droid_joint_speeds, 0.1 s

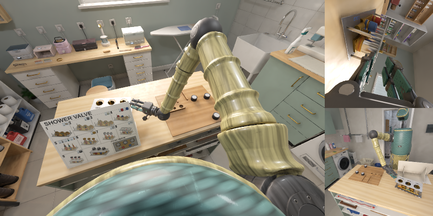R joints 107 12 17 112 -52 75 71, 735 12 966, 66 75 -4, -2 7 100, 30. Torso joints 771. Base. Head -16 50. Camera 125 -24 1614, 61 -17 -77, -27 -96 0

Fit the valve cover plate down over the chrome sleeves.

[-0.17, 0.07, 0.04, -0.08, -0.09, 0.13, 0.09, 0.73, 0.000, 0.000, 0.000, 0.00, 0.00, 0.00]
